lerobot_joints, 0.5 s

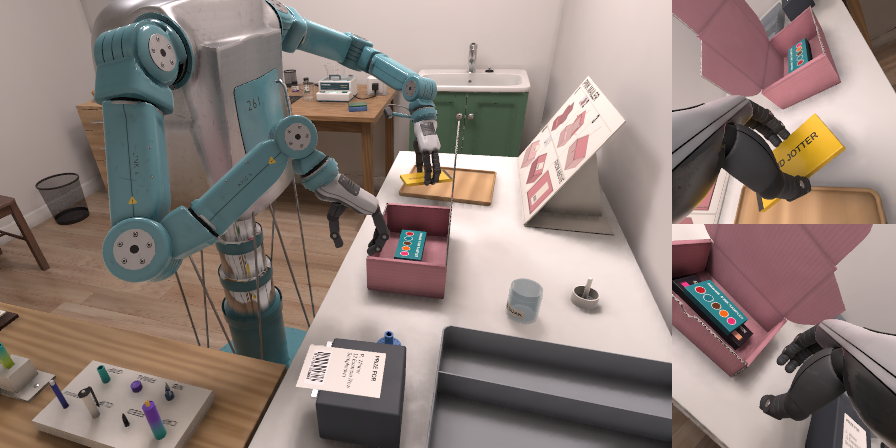R joints 14 37 -27 136 21 -94 38, 378 -201 133, -7 -1 -100, 99 11 -7, 44, tips 15 17 124, 21 76 125, 4 76 125. L joints 56 58 -73 101 85 -44 -30, 449 223 85, 0 1 -100, -46 89 1, 54, tips 15 -11 124, 21 -79 125, 4 -79 125. Torso joints 377. Base. Camera 563 -822 553, -29 81 -50, 95 30 -6
{"right_j1.pos": 14.3, "right_j2.pos": 36.7, "right_j3.pos": -26.6, "right_j4.pos": 136.0, "right_j5.pos": 21.1, "right_j6.pos": -94.2, "right_j7.pos": 38.0, "right_grip.pos": 46, "right_thumb_x.pos": 15.3, "right_thumb_y.pos": 17.2, "right_thumb_z.pos": 124.0, "right_index_x.pos": 21.1, "right_index_y.pos": 76.3, "right_index_z.pos": 125.0, "right_middle_x.pos": 4.2, "right_middle_y.pos": 76.4, "right_middle_z.pos": 125.5, "left_j1.pos": 56.3, "left_j2.pos": 58.2, "left_j3.pos": -73.5, "left_j4.pos": 100.6, "left_j5.pos": 85.0, "left_j6.pos": -44.2, "left_j7.pos": -29.6, "left_grip.pos": 56, "left_thumb_x.pos": 14.8, "left_thumb_y.pos": -10.7, "left_thumb_z.pos": 124.1, "left_index_x.pos": 20.7, "left_index_y.pos": -79.0, "left_index_z.pos": 125.2, "left_middle_x.pos": 4.0, "left_middle_y.pos": -79.5, "left_middle_z.pos": 125.1, "t1.pos": 377.1, "forward.pos": 0.0, "left.pos": 0.0, "turn_left.pos": 0.0}

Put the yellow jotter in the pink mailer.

{"right_j1.pos": 14.3, "right_j2.pos": 36.7, "right_j3.pos": -26.6, "right_j4.pos": 136.0, "right_j5.pos": 21.1, "right_j6.pos": -94.2, "right_j7.pos": 38.0, "right_grip.pos": 46, "right_thumb_x.pos": 15.4, "right_thumb_y.pos": 16.7, "right_thumb_z.pos": 124.1, "right_index_x.pos": 21.0, "right_index_y.pos": 76.8, "right_index_z.pos": 125.2, "right_middle_x.pos": 4.2, "right_middle_y.pos": 76.0, "right_middle_z.pos": 125.2, "left_j1.pos": 53.5, "left_j2.pos": 52.4, "left_j3.pos": -71.7, "left_j4.pos": 114.1, "left_j5.pos": 48.5, "left_j6.pos": -50.8, "left_j7.pos": 22.7, "left_grip.pos": 41, "left_thumb_x.pos": 15.2, "left_thumb_y.pos": -22.1, "left_thumb_z.pos": 123.3, "left_index_x.pos": 20.4, "left_index_y.pos": -71.5, "left_index_z.pos": 124.5, "left_middle_x.pos": 4.1, "left_middle_y.pos": -75.2, "left_middle_z.pos": 124.4, "t1.pos": 377.1, "forward.pos": -0.1, "left.pos": 0.2, "turn_left.pos": 0.0}
